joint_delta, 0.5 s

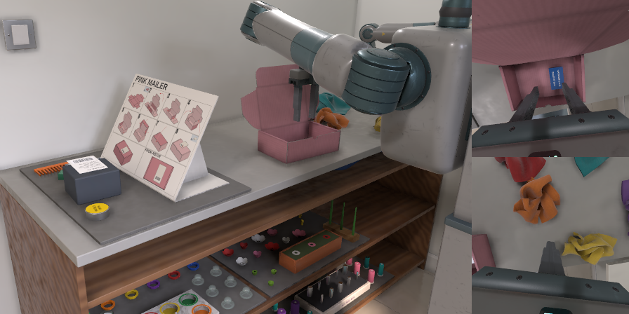R joints 101 63 -103 84 -85 87 -142, 621 -524 972, 0 0 -100, -29 -96 0, 0. L joints 102 -6 -107 74 -73 76 -107, 598 -157 965, 1 0 -100, -7 -100 0, 61. Torso joints 700. Base. Camera -430 998 1381, 72 -60 -35, -63 -78 2

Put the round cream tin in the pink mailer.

R500500500499500500499500 L580662513647538530522500 B500500500
